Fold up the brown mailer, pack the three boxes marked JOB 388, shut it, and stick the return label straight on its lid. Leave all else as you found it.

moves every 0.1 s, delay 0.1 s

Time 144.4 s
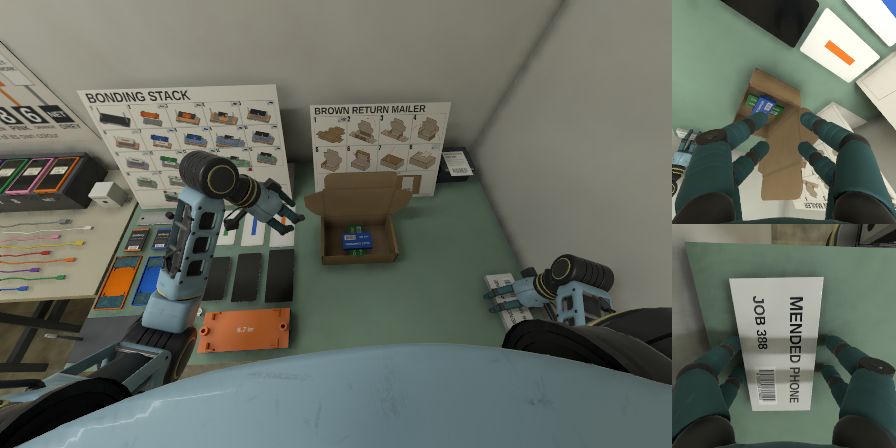C559 R622669289500600500400500491085t519450631i519550631m481551631r481450631e589607220 L475621329541588523446504584033t518524632i519476631m481476631r481524631e430612255 E493559

Rt500504500i500495500m500496500
Rt500504500m500496500r500498500
Rt500499500i500495500m500496500
Ri500495500m500496500
Ri500495500m500496500
Ri500500499m500495500
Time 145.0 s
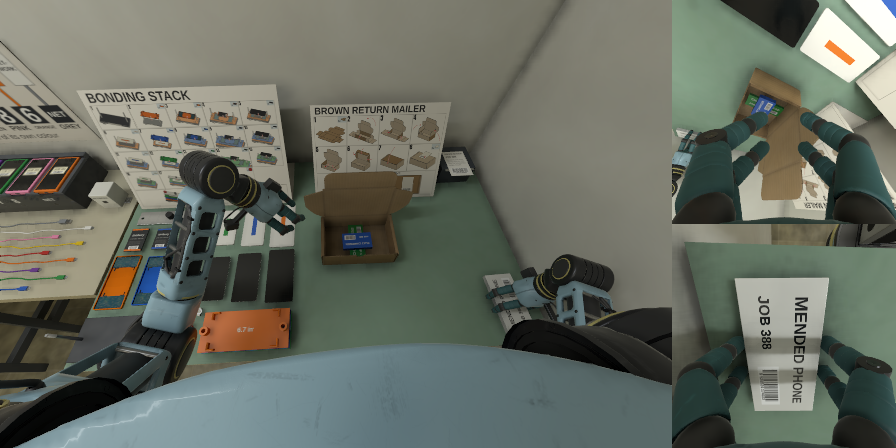C559 R622669289500600500400500491076t519452631i519543631m481544631r481450631e590607220 L475621329541588523446504584033t518524632i519476631m481476631r481524631e430612255 E493559

Ri500501500
Rm500495500
Rt500502500i500495500m500496500r500504500
Rt500508500i500485499m500488499r500513500
Rt500514500i500477498m500480498r500522500
Rt500516500i500477497m500477497r500523500
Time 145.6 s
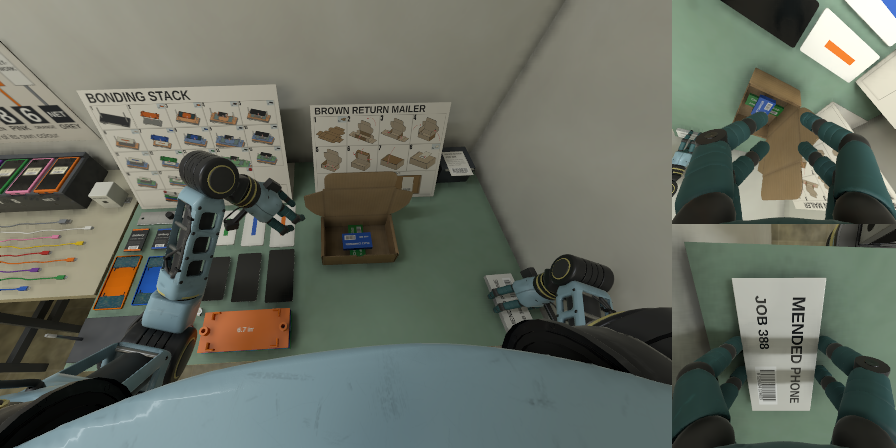C559 R622669289500600500400500491071t519453631i519540631m481539631r481453631e589607220 L475621329541588523446504584033t518524632i519476631m481476631r481524631e430612255 E493559

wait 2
R500492499r500522499
R500480499e501500499
R495468504500503500500e500501502
R486463512500510500500
R474465524500519500500
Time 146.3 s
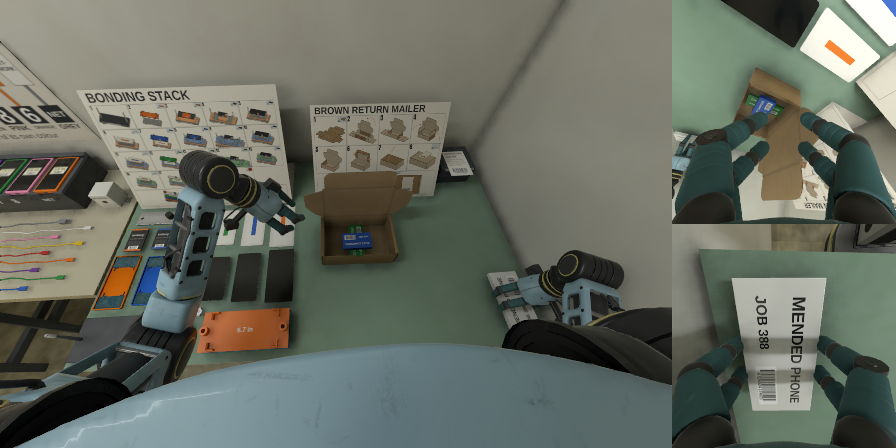C559 R622663290500600500400500492071t519453631i519540631m481539631r481453631e589607220 L475621329541588523446504584033t518524632i519476631m481476631r481524631e429612255 E493559

R463472535500528500500
R455479543501535501500
R451483547501538501500
R449484548501540501500e468519549
R449484548501540501500e464516551
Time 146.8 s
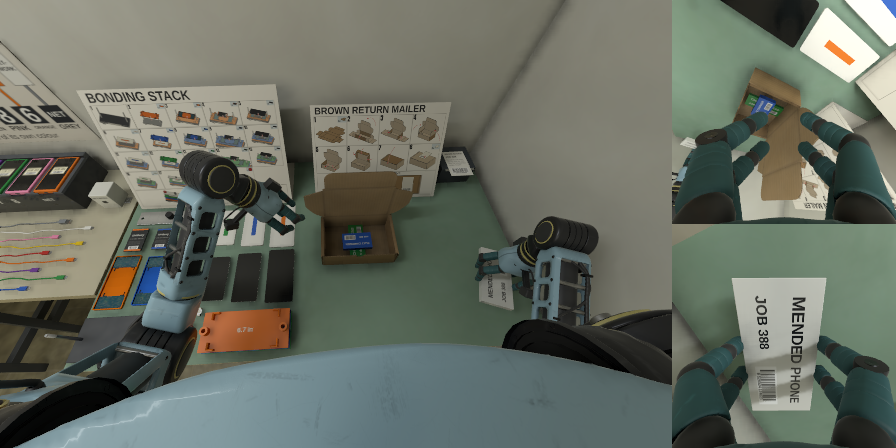C559 R605653307500600501408499538071t519453631i519540631m481539631r481453631e582615235 L475621329541588523446504584033t518524632i519476631m481476631r481524631e430612255 E493559

R449484548501540501500
R449485548501539501500
R447486546501538501500
R444487542502537501500
R439489534502534501500
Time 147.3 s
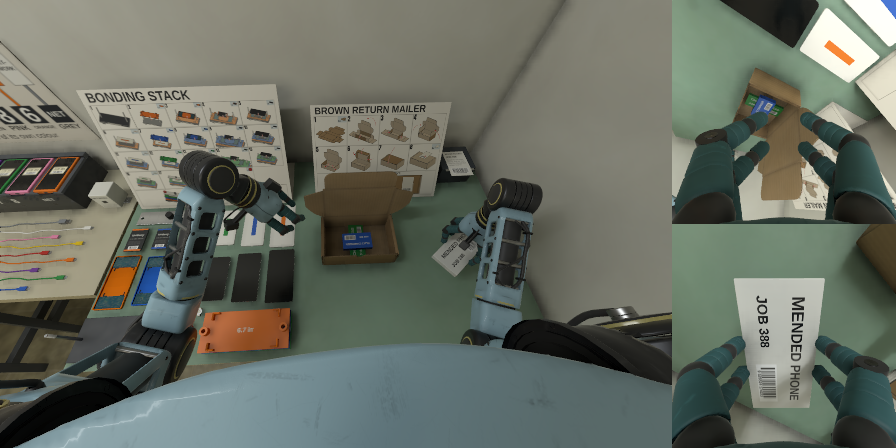C559 R585648325499600501441498580070t519453631i519540631m481539631r481453631e566618254 L476621328541588523446504584033t518524632i519476631m481476631r481524631e430612255 E493559

R434491524502531501500
R431493514501526501500
R429495507501523501500
R429496502501520501500e471496498
R428498500501519501500e485498497
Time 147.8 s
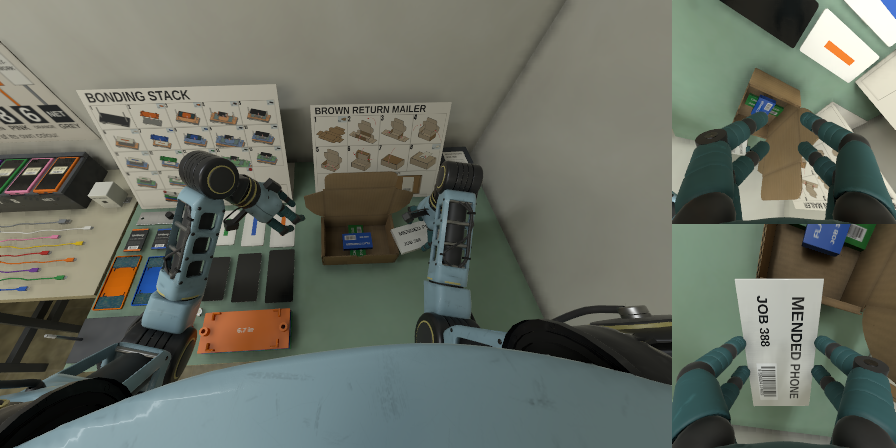C559 R558646332500600503474497596070t519453631i519540631m481539631r481453631e550616258 L476621328541588523446504584033t518524632i519476631m481476631r481524631e430612255 E493559

R428500499501518501500e496499500
R429503499501516501500e500499504
R429506498500512501500e498498508
R430510498e498497512
R442511498e499497513
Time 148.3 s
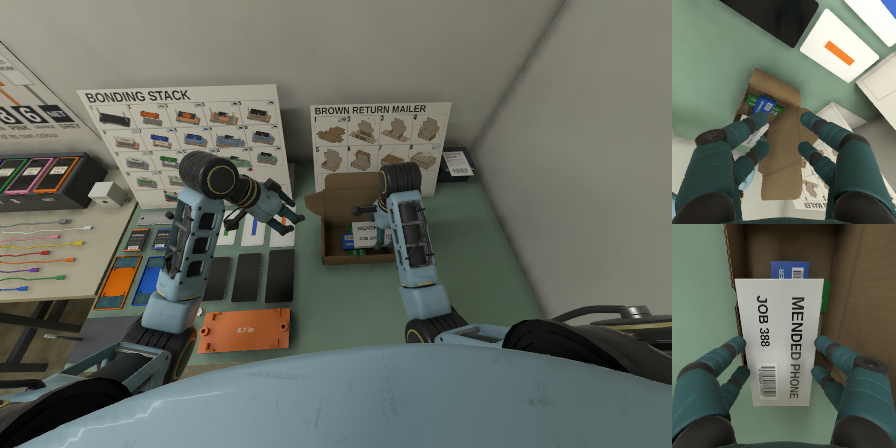C559 R529647333501600504494496600070t519453631i519540631m481539631r481453631e548615260 L476621328541588523446504584033t518524632i519476631m481476631r481524631e430612255 E493559

R463508498e501498509
hold
hold
hold
R501499499500500501500
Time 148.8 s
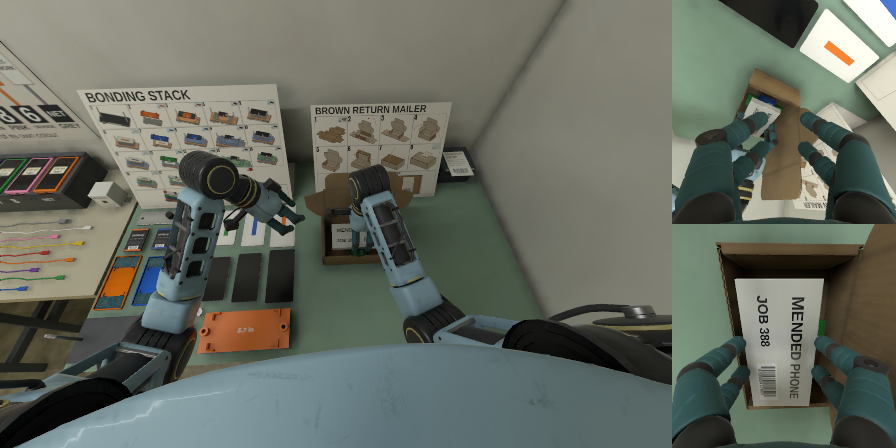C559 R520650332500600504495496600070t519453631i519540631m481539631r481453631e548615262 L476621328541588523446504584033t518524632i519476631m481476631r481524631e430612255 E493559

hold
hold
R500511503
R500522506
R500528507
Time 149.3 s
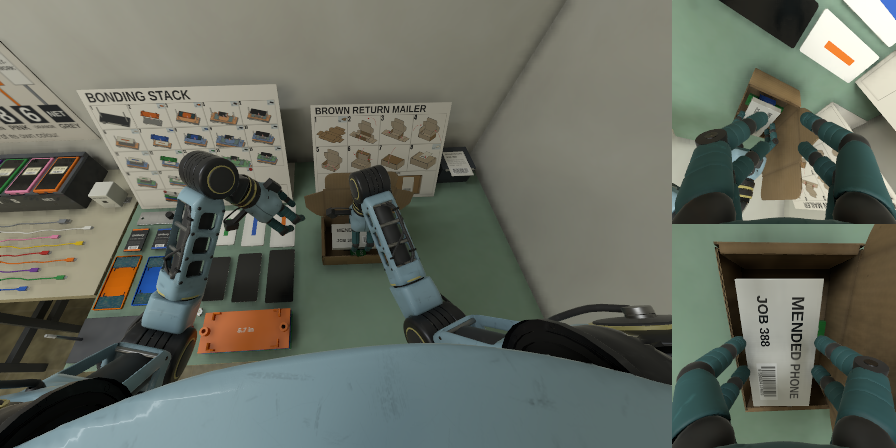C559 R520651333500600504495496600070t519453631i519540631m481539631r481453631e548615262 L476621328541588523446504584033t518524632i519476631m481476631r481524631e430612255 E493559

R500527505
R500522502
R500516500
R500510499
hold
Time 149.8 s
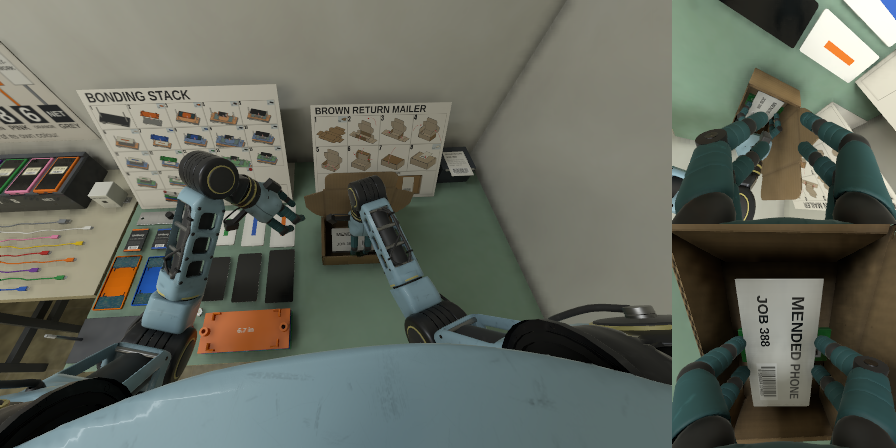C559 R520661335500600504495496600070t519453631i519540631m481539631r481453631e549615262 L476621328541588523446504584033t518524632i519476631m481476631r481524631e430612255 E493559

hold
R501503499
hold
hold
R501504499t500511500i500484498m500483498r500516500
R501505499t500504500i500494500m500494500r500505500
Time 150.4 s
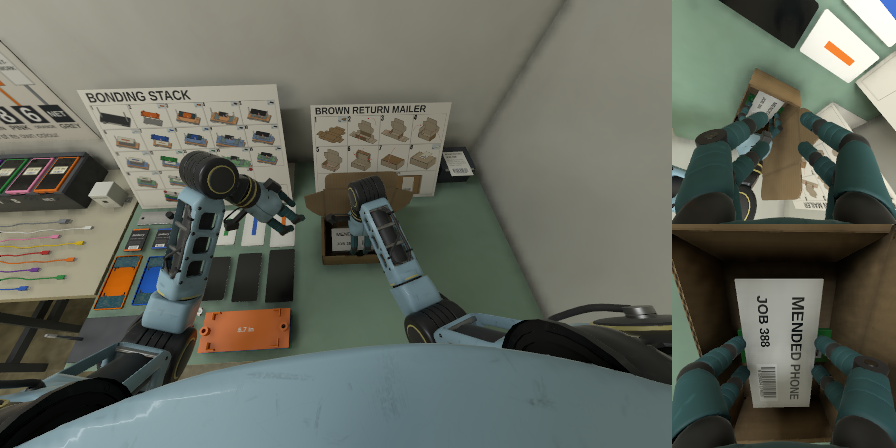C559 R520661335500600503495497600070t519453631i519540631m481539631r481453631e549615263 L476621329541588523446504584033t518524632i519476631m481476631r481524631e430612255 E493559

Rt500499500i500501500m500501500r500499500
R501503499t500497500i500503500m500503500r500497500
R501500499t500495500i500505500m500505500r500495500
R500494498t500490500i500516500m500516500r500490500
R500478496t500493500i500513500m500514500r500493500
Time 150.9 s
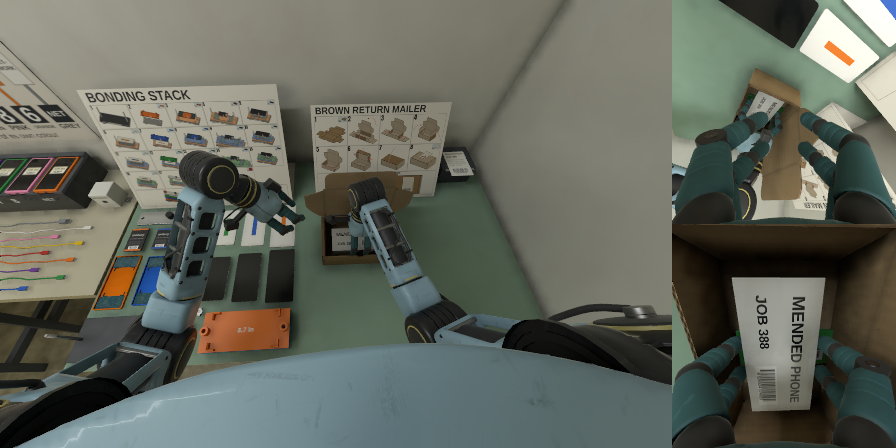C559 R520662335500600503495497600079t519449631i519543631m481543631r481449631e549615262 L476621328541588523446504584033t518524632i519476631m481476631r481524631e430612255 E493559

R502462494500499500500t500498500m500510500r500498500
R509452491501491499500i500503500
R518450490502481498500
R529456489503469497500
R538464489505460496500e551502506
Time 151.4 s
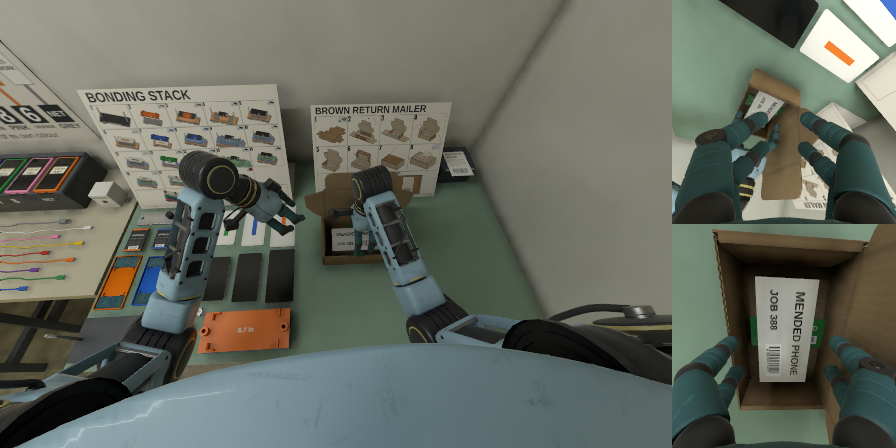C559 R522649333500600505487495599094t519445631i519555631m481555632r481445631e550615262 L476621328541588523446504584033t518524632i519476631m481476631r481524631e430612255 E493559

R542471489505454496500e569498508
R543475489505451496500e573494508
R542478491504450496500e566489506
R539480494503450496500e563484506
R535482498502449496500e567474511
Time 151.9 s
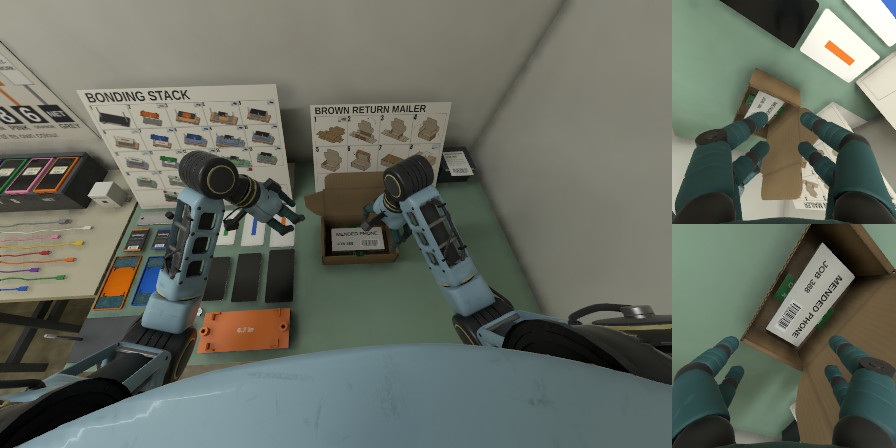C559 R538636329499599513429490569094t519445631i519555631m481555632r481445631e578614264 L476621328541588523446504584033t518524632i519476631m481476631r481524631e430612255 E493559

R532484500502449496500e571464515
R529486502501450497500e571454517
R528487503500450497500e562452514
R527488504500451498500
R526488505500450498500
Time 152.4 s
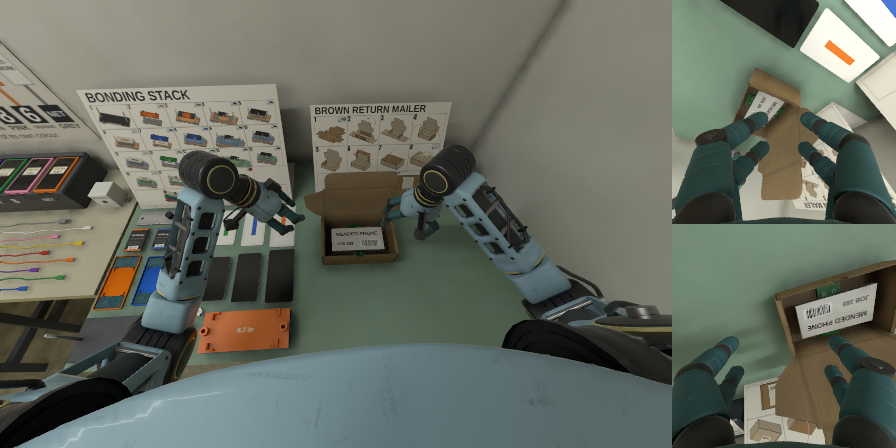C559 R550630330495599513400494507094t519445631i519555631m481555632r481445631e604598269 L476621328541588523446504584033t518524632i519476631m481476631r481524631e430612255 E493559

R525488506500450498500
R524489506500453497500
R517492504500466498500
R510495502
hold
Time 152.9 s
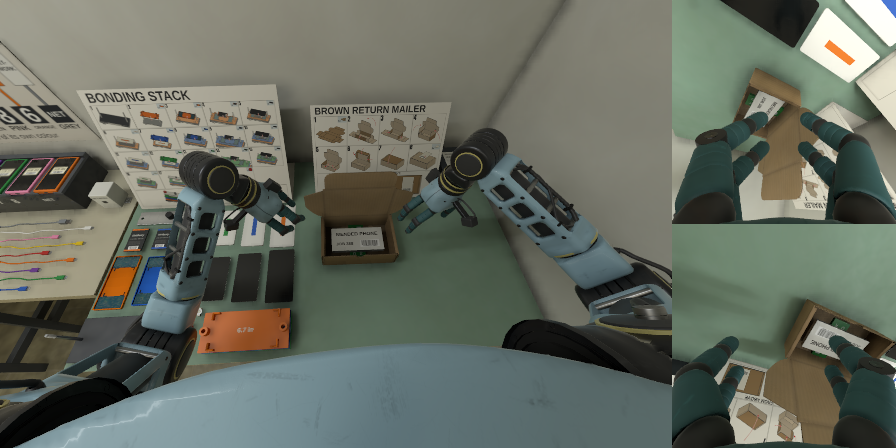C559 R559626333491599508414496449094t519445631i519555631m481555632r481445631e612589270 L476621328541588523446504584033t518524632i519476631m481476631r481524631e430612255 E493559

hold
R499499498500499500500
hold
hold
R505502510507485509500t500506500i500495500m500495500r500505500 L513485513500511499500t500498500i500501500m500501500r500499500e500488528
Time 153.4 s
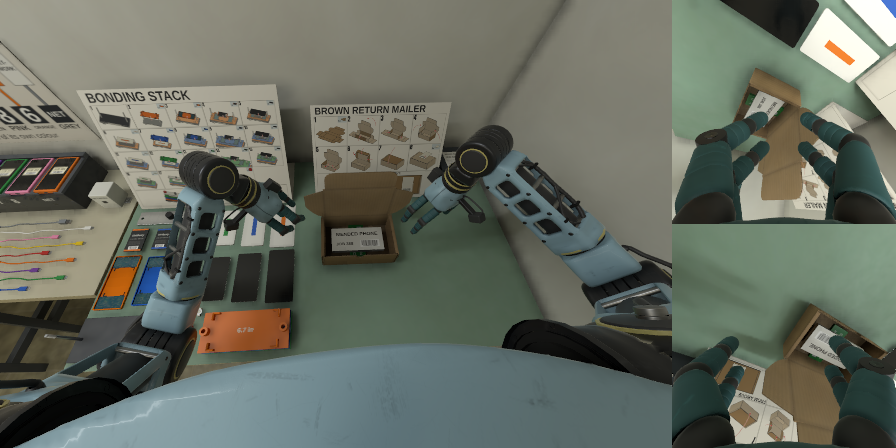C559 R560626333491599508416496446094t519445631i519555631m481555632r481445631e612588270 L476621328541588523446504584033t518524632i519476631m481476631r481524631e430612255 E493559

R511505522514470518500t500512500i500489500m500489500r500512500 L526471528500522498500t500493498i500509497m500509498r500492498e496471554
R517507533520458525500t500512500i500489500 L537459540501530498500t500497500i500504500m500503500r500497500e495453574
R518508539523455528500t500512500i500489500m500490500r500511500 L541457545501533498500t500492498i500512497m500511497r500489497e503442576
R509508545522461525500t500512500i500489500m500490500r500511500 L544462546501531498500t500501501i500499501m500499501r500501501
R496508546518470520500t500512500i500489500m500489500r500511500 L547472544500527497500t500501500
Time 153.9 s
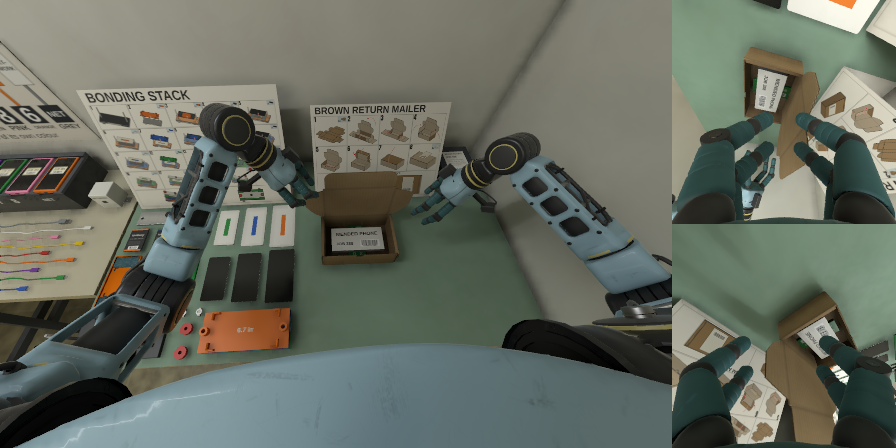C559 R564629345456588515454492412065t519461631i519542631m481543632r481459631e615587265 L489608342548587506479505598017t518518630i519484630m481483630r481517629e430596279 E493559

R490505535512481512500t500512500i500489500m500489500r500512500 L544491534501518498500
Rt500511500i500488500m500489500r500512500 L539509522
Rt500505500i500488500m500488500r500511500 L530521510
Rt500504500i500494500m500494500r500505500 L522524502
R499499498t500502500i500495500m500494500r500504500 L514518499
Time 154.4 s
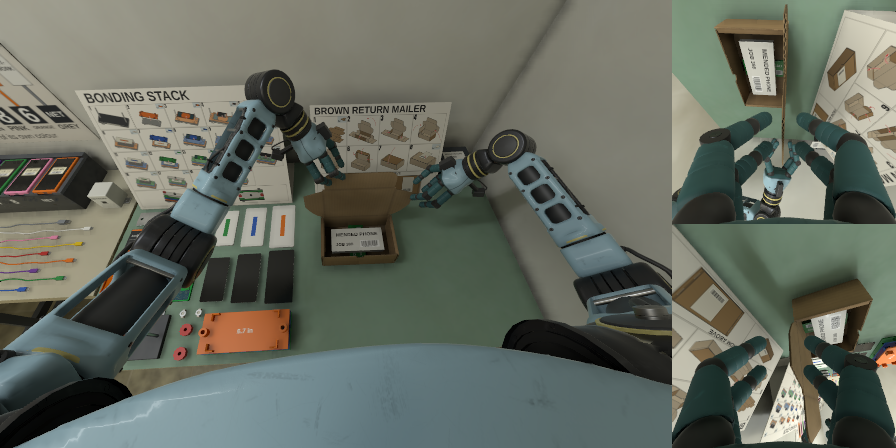C559 R561630353444582515470497405036t519474631i519526632m481528632r481474631e610590270 L504611351550587498495505600025t518521631i519480631m481480631r481521631e441587288 E493559

Rt500504499i500496499m500496499r500505499
Rt500508498i500489497m500490497r500511497
Rt500501500i500499500m500498500r500501500
Rt500498500 L499500498
Rt500496501i500504501m500503501
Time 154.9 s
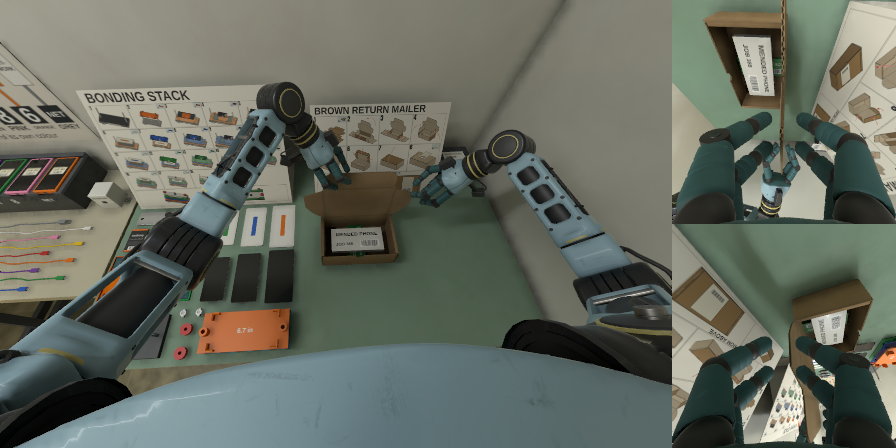C559 R561630353444582515470497405025t519480630i519520630m481521631r481480630e610590270 L506613352550587499495504600025t518521631i519480631m481480631r481521631e443587287 E493559

hold
Rr500499500
Lt500496500i500505500m500505500r500495500
hold
Lt500496500i500505500m500505500r500495500
Lt500496500i500505500m500505500r500495500
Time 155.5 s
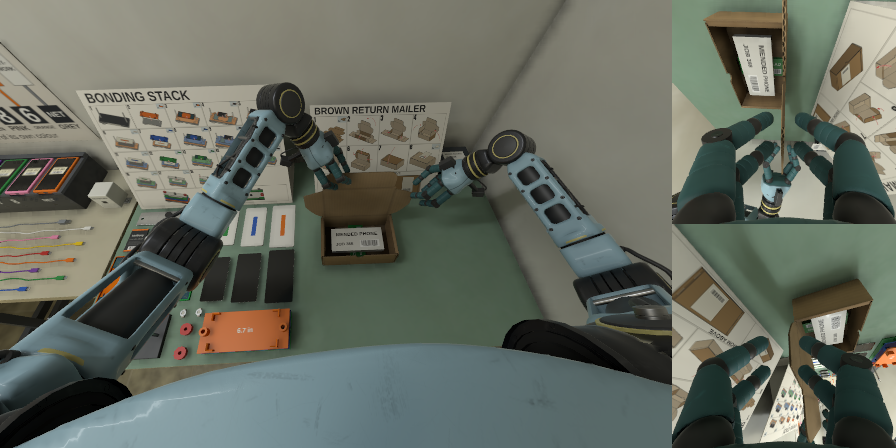C559 R561630353444582515470497405031t519476631i519524631m481524631r481477631e610590270 L505613352550587499495504600019t518518631i519482631m481482631r481518631e442588287 E493559

Lt500496500i500505500m500505500r500495500
Lt500496500i500505500m500505500r500495500
Lt500496500i500505500m500505500r500495500
Lt500496500i500505500m500505500r500495500
Lt500496500i500505500m500505500r500495500
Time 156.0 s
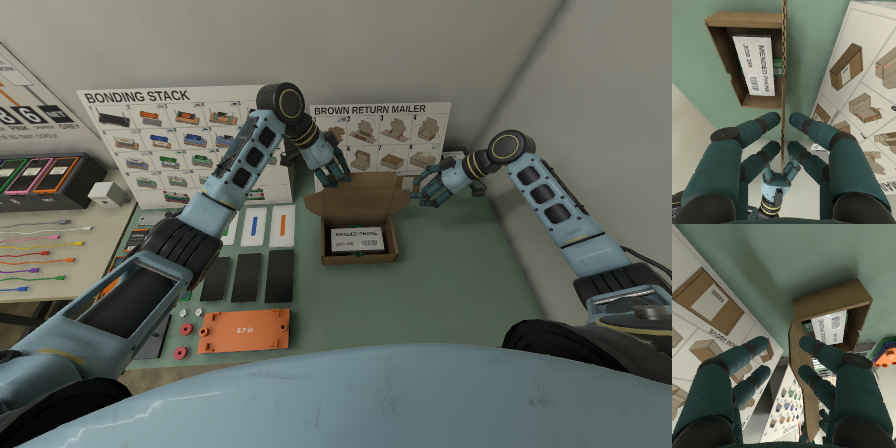C559 R561630353444582515470497405031t519476631i519524631m481524631r481477631e610590270 L505613352550587499495504600007t518512631i519489631m481489631r481511631e442588287 E493559

Lt500496500i500505500m500506500r500495500
Lt500496500i500501500m500501500r500499500
Lt500498499i500505498m500505498r500495498
L499500499t500493496i500514493m500514493r500486493
Lt500487493i500522488m500523487r500478488
Lt500486492i500524486m500524485r500476486e496495503
L499499499e487488507
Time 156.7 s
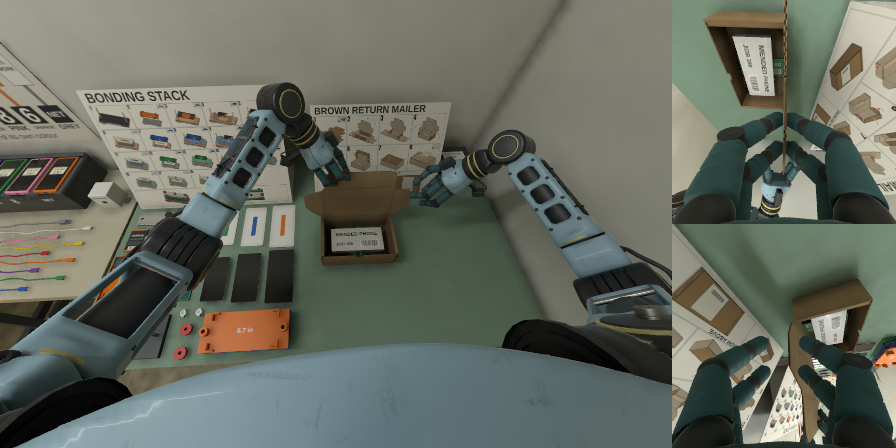C559 R561630353444582515470497405031t519476631i519524631m481524631r481477631e610590270 L505613352550587499495504600000t518507630i519494631m481494631r481507631e442587287 E493559

Lm500523486e479481510
Le475476512
Li500522487e475472512
L498499497502500500500e474473509
L498500494512500500500e468486500
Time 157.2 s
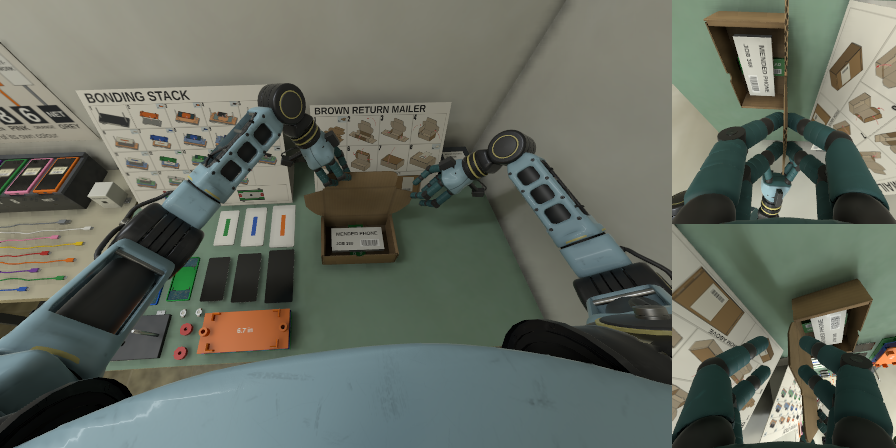C559 R561630353444582515470497405031t519476631i519524631m481524631r481477631e610590270 L506613352550587499495504600000t518508630i519494631m481494631r481507631e433579291 E493559

L498501490523500501500
L498502486532500501500
L499504484536501501500
L499506484538501501500
L499508485539501502500t500487494m500521488
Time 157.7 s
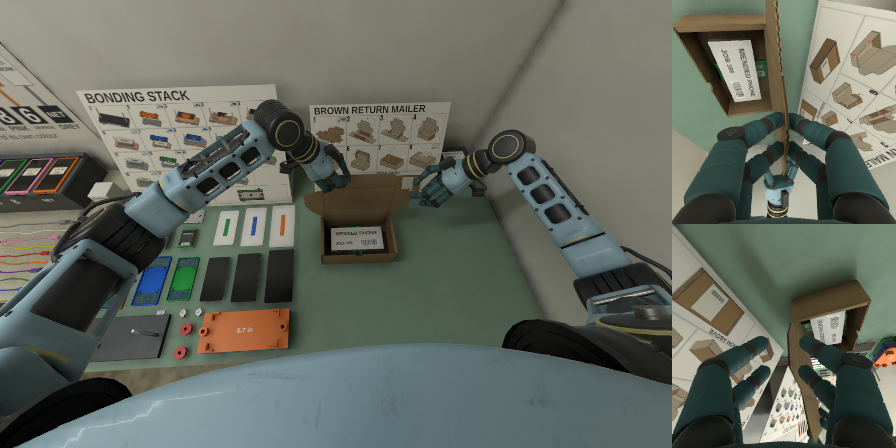C559 R561630354444582515470497405031t519476631i519524631m481524631r481477631e610590271 L505614349548583529495470595000t518507630i519494631m481495630r481508631e418582286 E493559

L499510487539501502500
L499512489539501502500m500518490
L499514492538501502500
L499516494539501502500
L499517496539500502500
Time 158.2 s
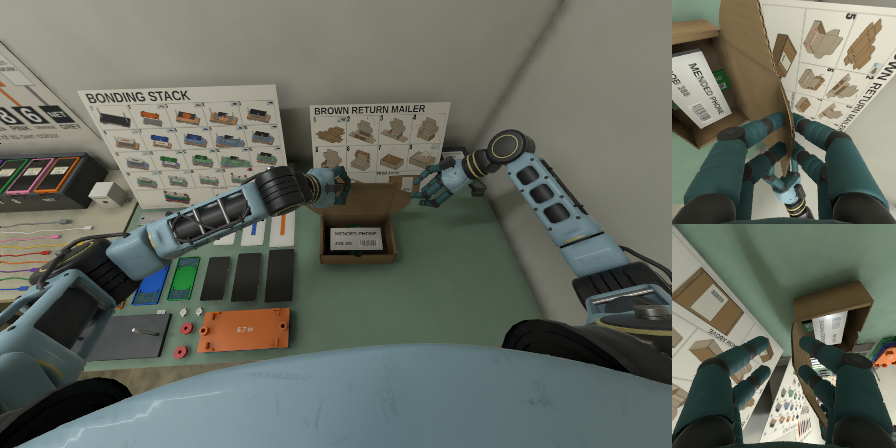C559 R561630354444582515470497405031t519476631i519524631m481524631r481477631e610590272 L506616346547558566496426567000t518508630i519494630m481497630r481510632e411591275 E493559

L499518497539500502500r500473485
L499518498539500502500
L499518499539500502500
L498519499539499503500
L498521499538499504500e528529467
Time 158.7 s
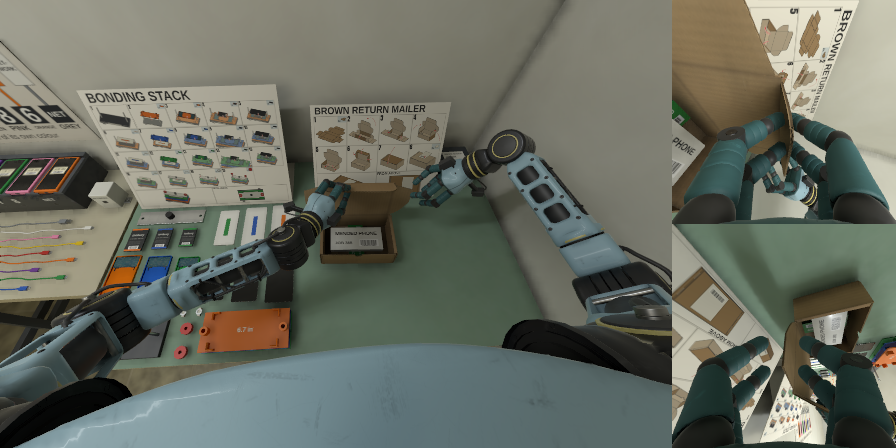C559 R561630354444582515470497405031t519476631i519524631m481524631r481477631e610590271 L506621347546522586497403526000t518508630i519494630m481497630r481510632e414603262 E493559

L499522499538499504500e526515491
L500522501538500504500
L501519502539501503500
L501516502536502502500
L502511500526502501500
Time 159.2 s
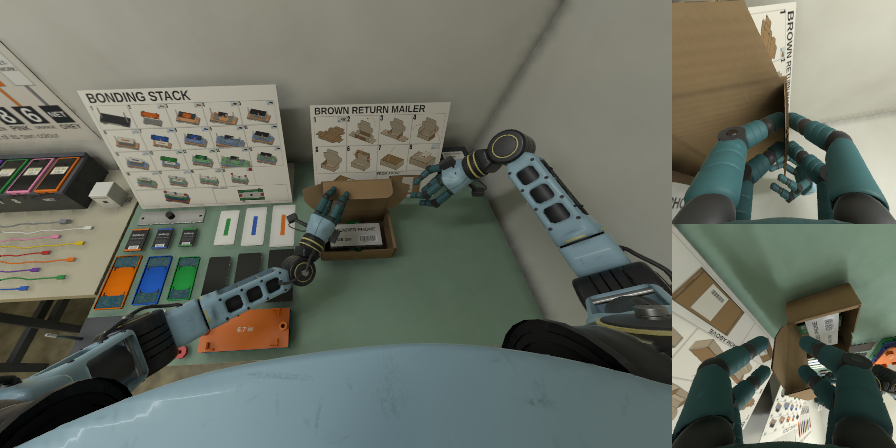C559 R561630354444582515470498405031t519476631i519524631m481524631r481477631e610590272 L505627348544478587502403475000t518508630i519495630m481495630r481509631e424610258 E493559

L502504498512502501500
L501497494492501500500i500520488r500474484
L501490491475500499500
L500485489464500498500
L500481487460500498500e476509458
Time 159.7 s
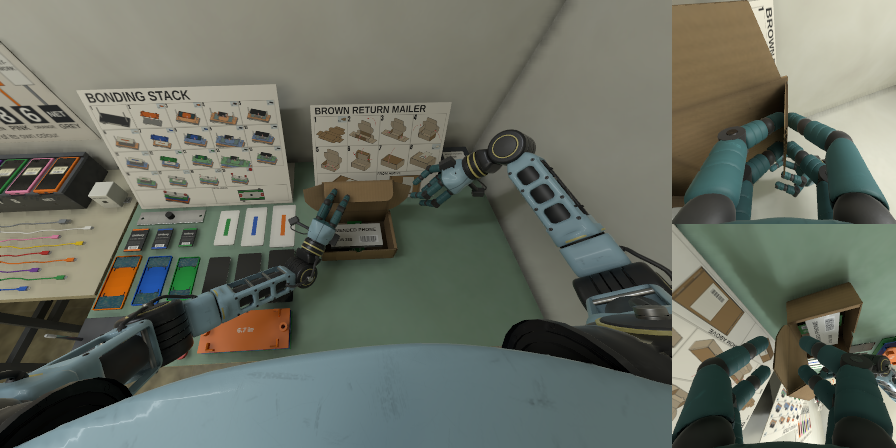C559 R561630354444582515470497405031t519476631i519524631m481524631r481477631e610590271 L505628347545473585502405469000t518508630i519495630m481494631r481508631e425610257 E493559

L500479487462502497500e480504472
L501478487464502496500m500521488r500476485e478492498
L501478488463503496500e474480523
L502480489461502497500
L503487489468503499500
